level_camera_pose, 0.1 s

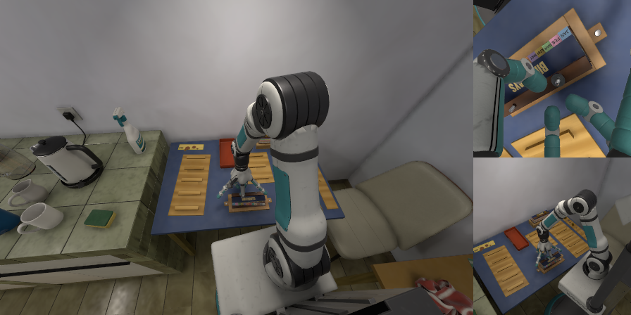R 26 749 404, 3 96 -26, -8 27 96, 30, tips 0 -23 132, 112 -37 130, 14 18 133, -13 19 132, -111 -36 131. Base. Camera 844, 0 77 64, 100 0 0
R506687351503596474492527596030t500500500i500500500m500500500r500500500l500500500 B500500500

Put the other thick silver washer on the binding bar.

R513685355502597475500525597030r500501500l498499498
